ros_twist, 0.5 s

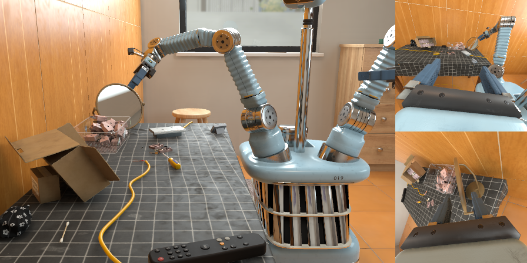R 54 -721 171, 66 -39 -64, -73 -51 -45, 48. L 393 75 235, -11 -99 -7, -99 12 -10, 94. Camera 1548 -466 326, -97 1 -23, 0 100 0

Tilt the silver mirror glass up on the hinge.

right_twist: {linear: {x: 0.058, y: -0.037, z: -0.055}, angular: {x: 0.00, y: 0.00, z: 0.03}}
right_gripper: {position: 0.000}
left_twist: {linear: {x: 0.000, y: -0.001, z: 0.000}, angular: {x: 0.00, y: 0.00, z: 0.00}}
left_gripper: {position: 0.094}
